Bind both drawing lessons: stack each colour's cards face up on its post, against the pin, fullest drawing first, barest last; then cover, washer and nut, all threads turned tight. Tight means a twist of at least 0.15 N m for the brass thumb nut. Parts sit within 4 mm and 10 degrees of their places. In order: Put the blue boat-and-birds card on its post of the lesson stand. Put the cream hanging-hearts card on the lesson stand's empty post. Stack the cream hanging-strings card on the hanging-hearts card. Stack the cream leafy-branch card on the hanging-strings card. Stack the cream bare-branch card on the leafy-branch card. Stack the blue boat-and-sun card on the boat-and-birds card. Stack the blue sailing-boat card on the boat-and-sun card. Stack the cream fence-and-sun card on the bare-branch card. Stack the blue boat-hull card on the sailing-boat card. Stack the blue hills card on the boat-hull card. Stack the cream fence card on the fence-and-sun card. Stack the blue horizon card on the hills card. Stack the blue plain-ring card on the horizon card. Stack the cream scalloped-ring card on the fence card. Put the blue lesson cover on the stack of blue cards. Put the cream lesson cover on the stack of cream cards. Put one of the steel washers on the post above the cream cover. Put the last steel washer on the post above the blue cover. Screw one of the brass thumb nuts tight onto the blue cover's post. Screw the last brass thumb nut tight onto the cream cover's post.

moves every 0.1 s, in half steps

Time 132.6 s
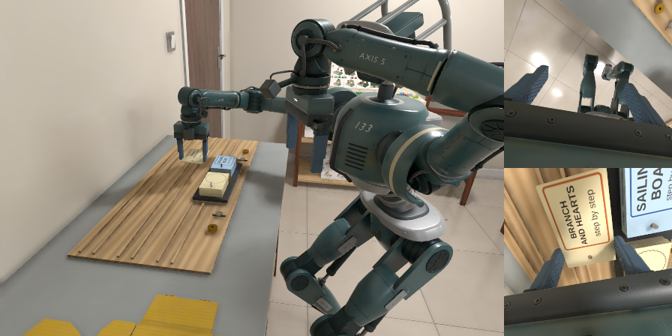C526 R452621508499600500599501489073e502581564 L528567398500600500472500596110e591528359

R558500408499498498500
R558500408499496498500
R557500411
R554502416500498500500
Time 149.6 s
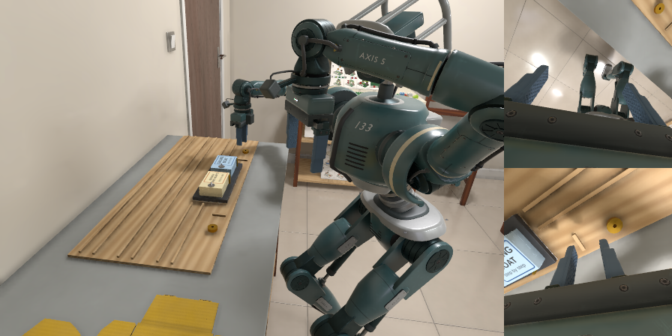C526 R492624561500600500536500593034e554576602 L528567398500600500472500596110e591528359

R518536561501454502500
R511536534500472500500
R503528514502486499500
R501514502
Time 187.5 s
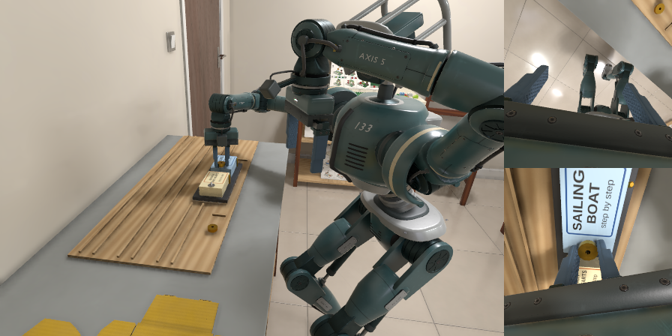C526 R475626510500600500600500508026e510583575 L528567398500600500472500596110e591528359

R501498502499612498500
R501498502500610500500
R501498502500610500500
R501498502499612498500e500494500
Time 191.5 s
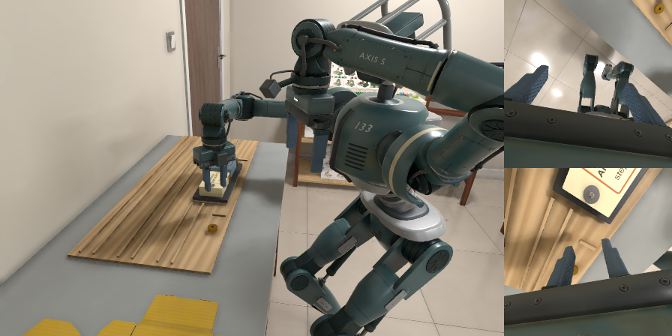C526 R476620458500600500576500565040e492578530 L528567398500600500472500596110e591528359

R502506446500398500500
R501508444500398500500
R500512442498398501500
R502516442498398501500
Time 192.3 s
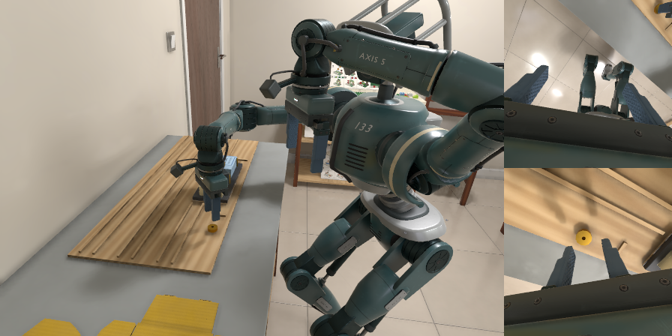C526 R477629435500600500446500584040e494580507 L528567398500600500472500596110e591528359

R500522494500478500500
hold
hold
hold
hold
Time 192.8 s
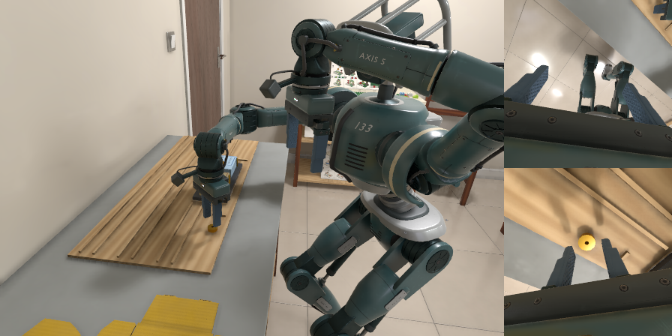C526 R477631434500600500438500579040e494581506 L528567398500600500472500596110e591528359

R501516497
R501532497500502500500
R501538497
R500530500
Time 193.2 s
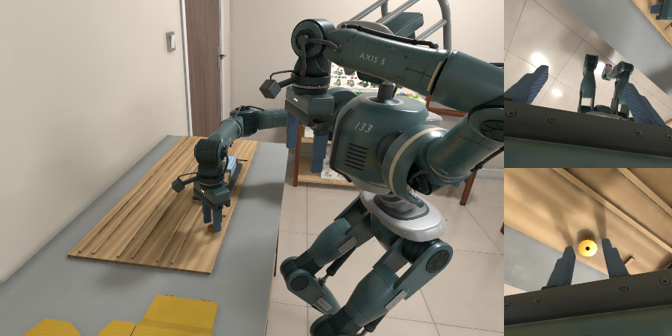C526 R477637433500600500439500579040e495584506 L528567398500600500472500596110e591528359

R500518500
hold
R500500500
hold
R500498500498500501460
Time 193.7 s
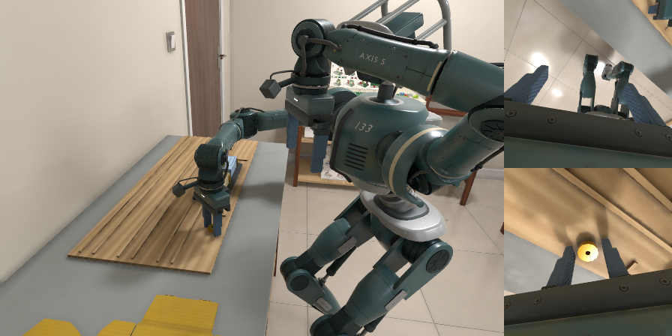C526 R477639434500600500439500579040e495585506 L528567398500600500472500596110e591528359

hold
R500500500
hold
R500498500
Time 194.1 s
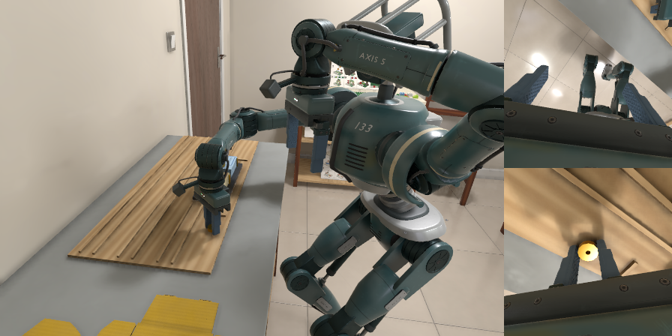C526 R477639433499600499439500579027e495585507 L528567398500600500472500596110e591528359

R500484500
R501464502
R500440511500496500500
R498424522502494499500
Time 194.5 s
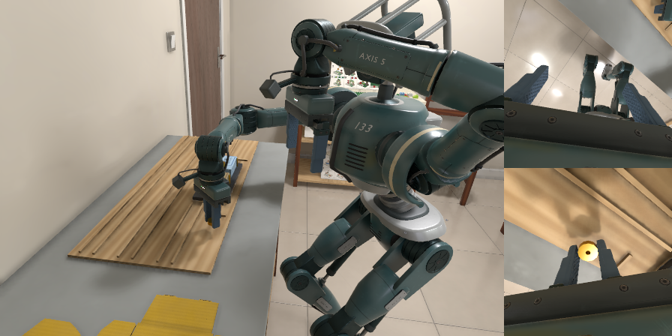C526 R477631434499600499438500579027e494582507 L528567398500600500472500596110e591528359

R494422543502492499500
R491432563499490498500
R487450581499488498500
R486466590502488499500
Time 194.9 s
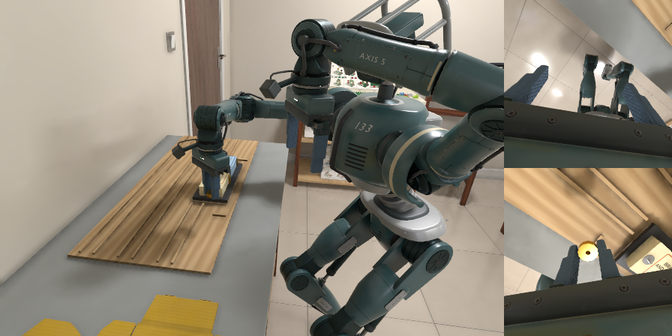C526 R475617447500600499433500574027e492575519 L528567398500600500472500596110e591528359

R486482595502488499500
R486490597500488500500
R486498590500490500500
R488502579502492499500
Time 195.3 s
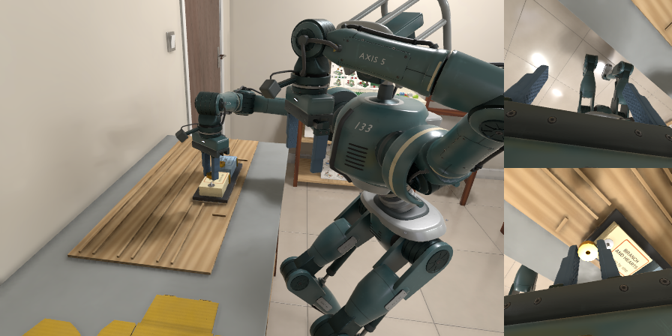C526 R472614467499600499427500568027e493575538 L528567398500600500472500596110e591528359

R492508554
R495512532500498500500
R497508514
R500502504
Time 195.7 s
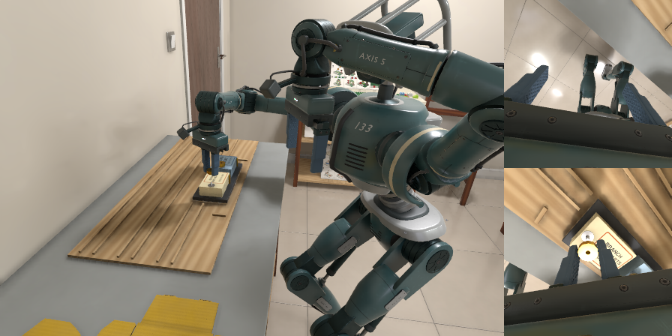C526 R471616476500600499425500566027e494577545 L528567398500600500472500596110e591528359

hold
hold
R499512498
R499522496
R499528496
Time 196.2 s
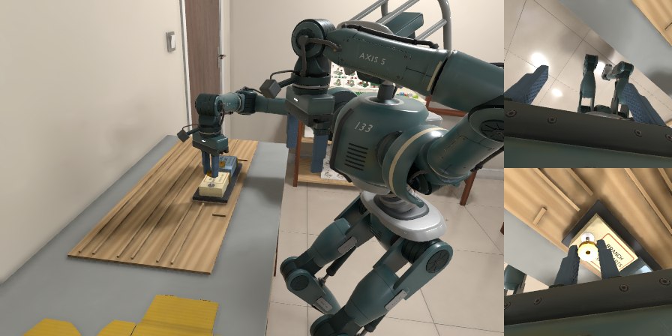C526 R471618475500600500425500566027e494578545 L528567398500600500472500596110e591528359

R499526498
R500522500
R500514500
R500510500
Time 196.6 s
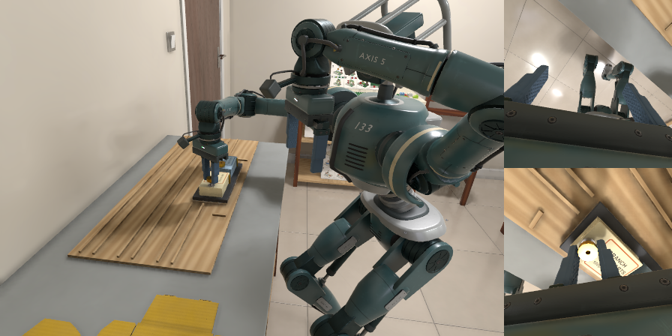C526 R471623475500600500425500566027e494580545 L528567398500600500472500596110e591528359

R500510500
R498512501
R497512499
R497506499500500500500
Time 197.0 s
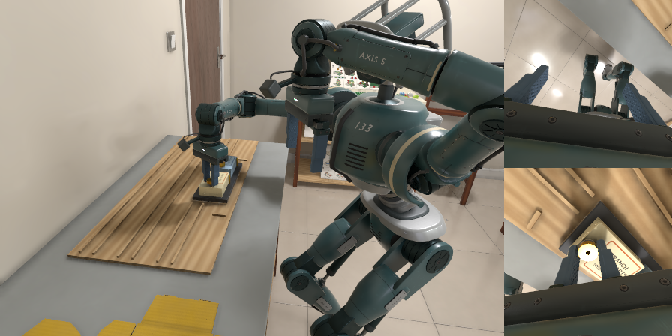C526 R471625475500600500425500566027e494581545 L528567398500600500472500596110e591528359

hold
hold
R497506499500544500500
R497506499500588500500
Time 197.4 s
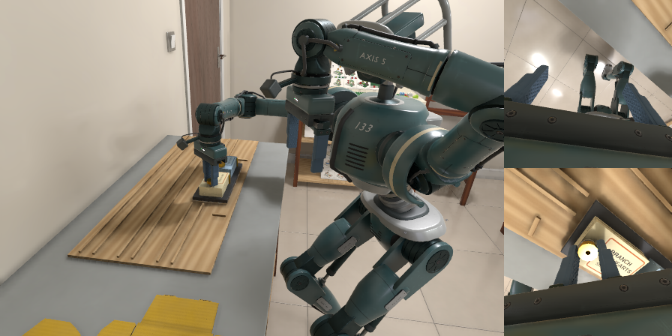C526 R471625475500600500434500575027e494581545 L528567398500600500472500596110e591528359

R497506499499604498500
R499506498499606498500
R499506498500608500500
R499506498500608500500
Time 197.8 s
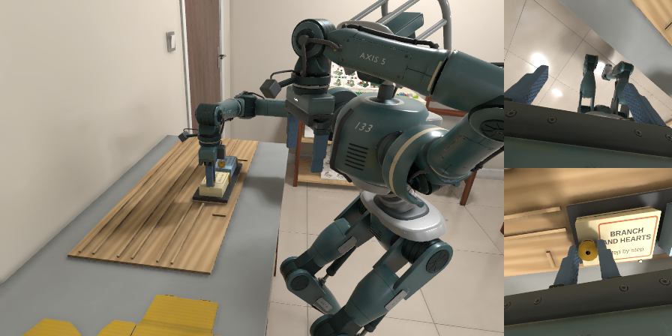C526 R471625475500600500515500599027e494581545 L528567398500600500472500596110e591528359

R499504496498606501500
R499504496498606501500
R499504496497608499500e499498498
R499504496497608499500
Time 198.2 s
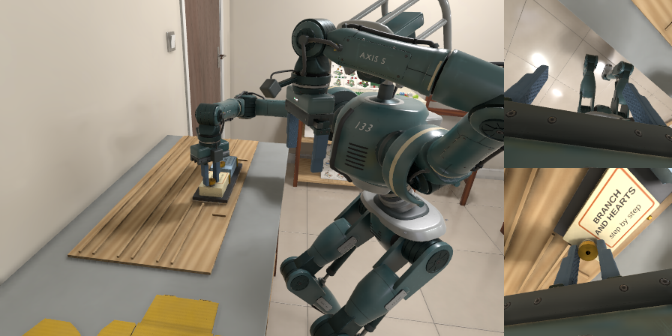C526 R471625476500600500581500559027e494581545 L528566398500600500472500596110e591528359

R499504496498606501500
R499504496500606500500
R499504496500608500500
R497504497498608501500
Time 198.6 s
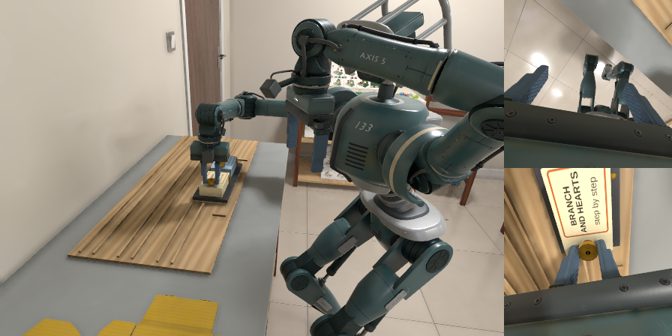C526 R471625476500600500599500484027e494581545 L528567398500600500472500596110e591528359

R497504497498606501500
R497504497498608501500
R497504497498608501500
R497504497498608501500
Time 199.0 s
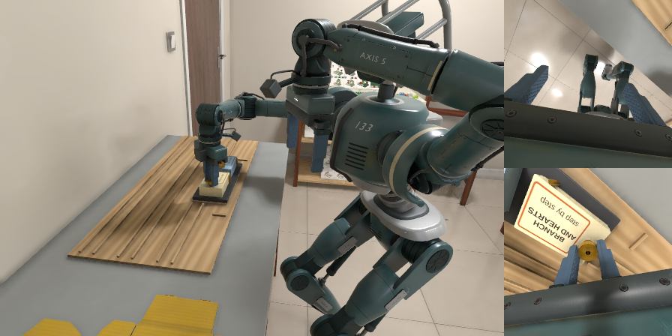C526 R471625475500600500559500419027e494582545 L528567398500600500472500596110e591528359

R497504497498608501500
R497504497498608501500
R497504497498606501500e499500498
R497504497497606499500
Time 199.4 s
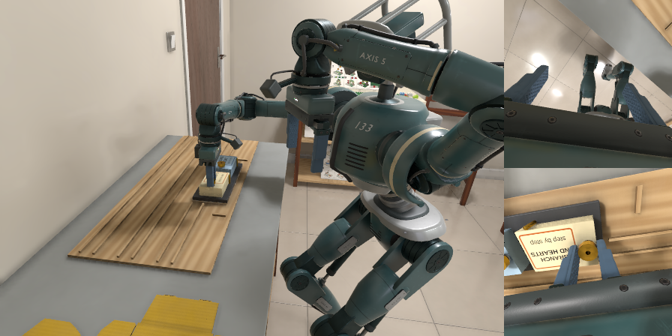C526 R471625475500600500484500401027e494582545 L528567398500600500472500596110e591528359

R497504497497608499500
R495504498498608501500
R495504498500608500500
R497504497500606500500
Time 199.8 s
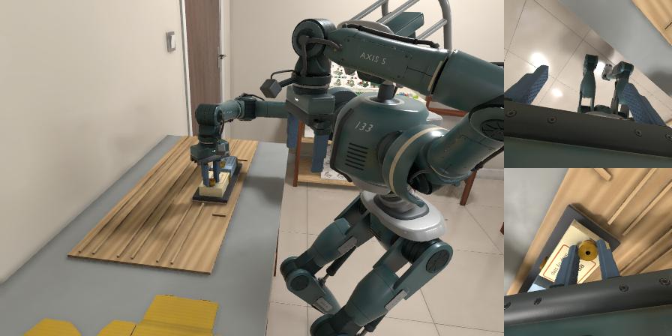C526 R471625475500600500419500442027e494583545 L528566398500600500472500596110e591528359

R497504499498608501500
R497504499500600500500
R497504499500564500500
R497504499500524500500
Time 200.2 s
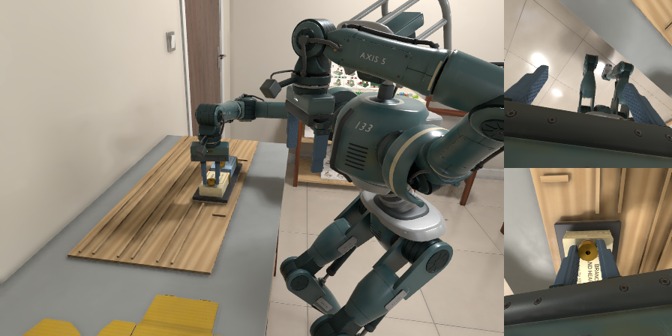C526 R471625475500600500400500495027e494584545 L528567398500600500472500596110e591528359

hold
hold
R497504499500490500510
R497504499500474500508
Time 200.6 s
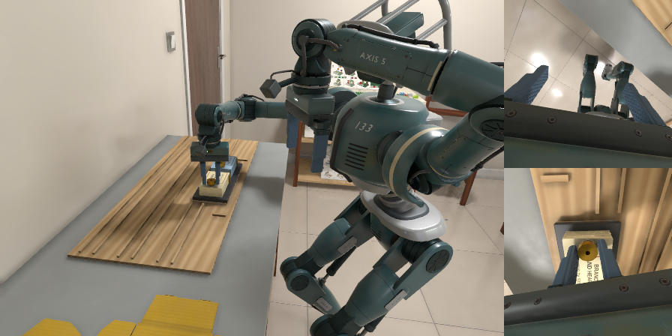C526 R471625475500600500400500490034e494584545 L528567398500600500472500596110e591528359

R497502499500438500500
R500500500498406501500
R500500500498390501500
R500500500501388502500e500492500
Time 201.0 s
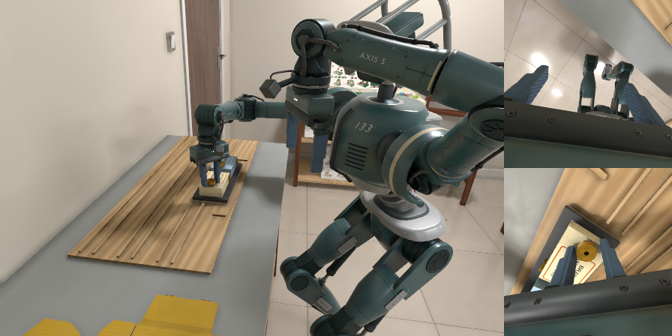C526 R470626475500600499429500429035e494584545 L528567398500600500472500596110e591528359

R500500500501388502500
R502500499500388500500
R500502500500388500500
R500498500501388502500
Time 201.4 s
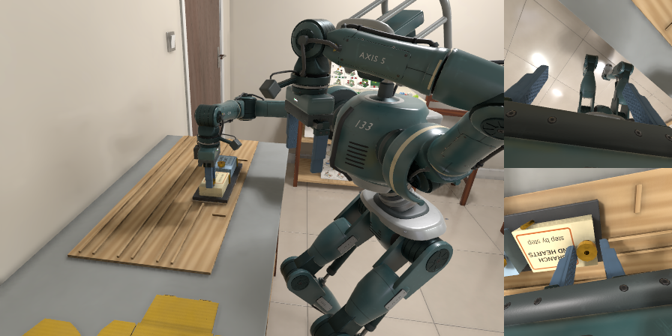C526 R470626475500600500505500400035e494583545 L528567398500600500472500596110e591527359

R500498500501388502500
R500500500500388500500
R500500500500388500500
R500500500500388500500
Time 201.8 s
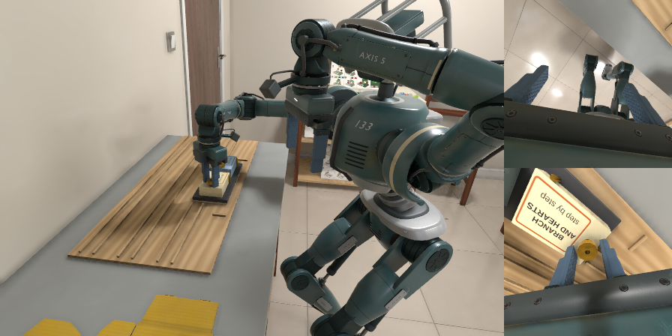C526 R471625475500600500577500436035e494582545 L528567398500600500472500596110e591527359

R500500500500388500500
R500500500500388500500
R500500500498388501500
R500500500498388501500
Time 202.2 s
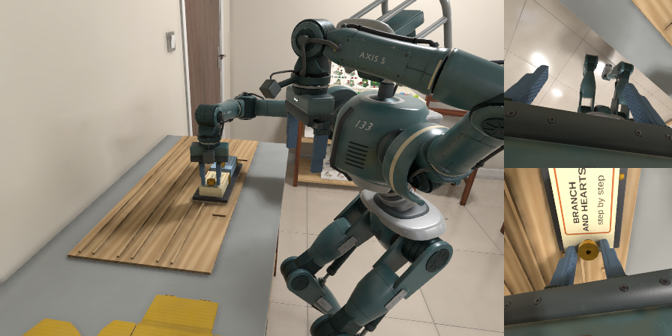C526 R471625475500600500600500504035e494582545 L528567398500600500472500596110e591527359

R498500501501388502500
R498500501501388502500
R500500500500388500500
R500500500500388500500
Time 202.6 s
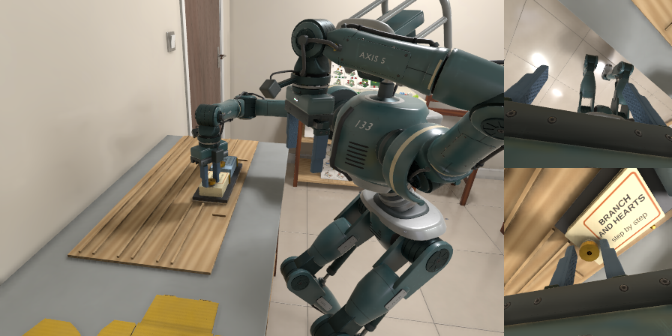C526 R470625475500600500556500583035e495582545 L528567398500600500472500596110e591527359

R500500500500388500500
R500500500501388502500
R500500500501388502500
R500500500500388500500
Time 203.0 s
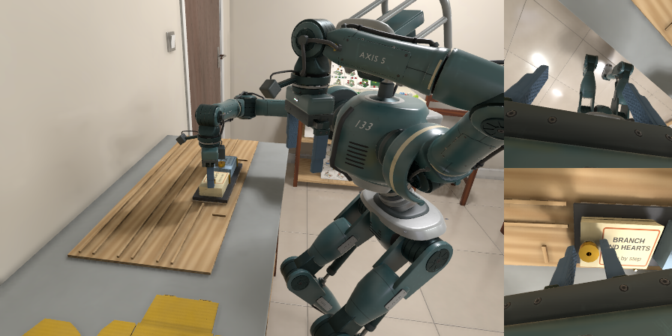C526 R470625475500600500476500597035e495581545 L528567398500600500472500596110e591527359

R500500500500388500500
R500500500501394502500
R500500500501434502500
R500500500500476500500
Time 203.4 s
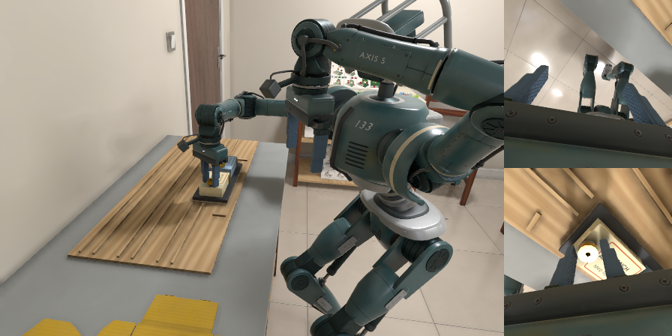C526 R470625475499600499425500566035e495581545 L528567398500600500472500596110e591527359

hold
hold
R500500500500512500465
R500500500500528500500
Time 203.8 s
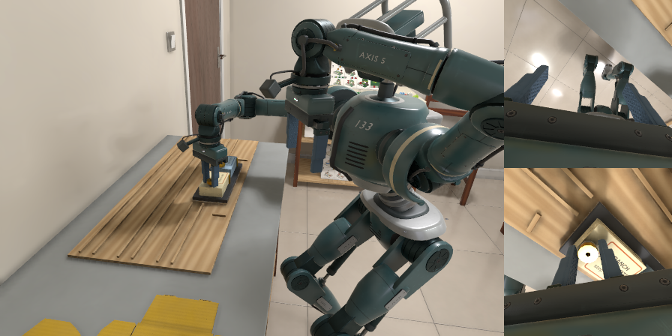C526 R470625475500600499429500571028e495581545 L528567398500600500472500596110e591527359

R500500500500562500500
R500500500500594500500
R500500500499608498500
R502500499499610498500
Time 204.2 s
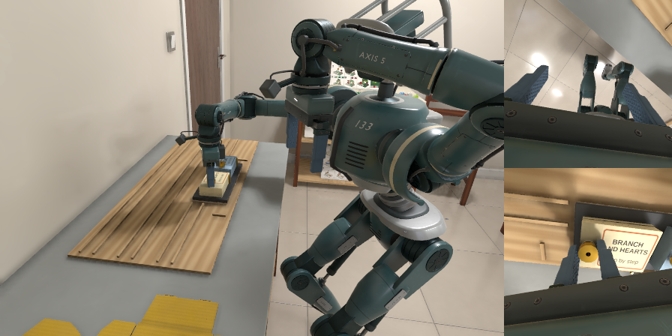C526 R470625475500600500479500598027e495582545 L528567398500600500472500596110e591527359

R501500497499612498500
R501500497499612498500
R501500497499612498500
R500500496500612500500
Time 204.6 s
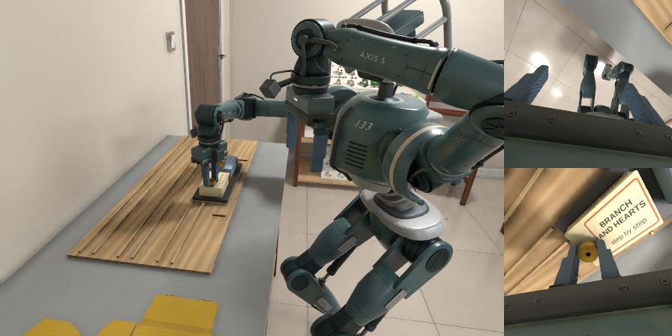C526 R470625476500600500567500574027e495582545 L528567398500600500472500596110e591527359

R500500496500612500500
R500500496497612499500
R500500494497612499500
R498500494498612501500
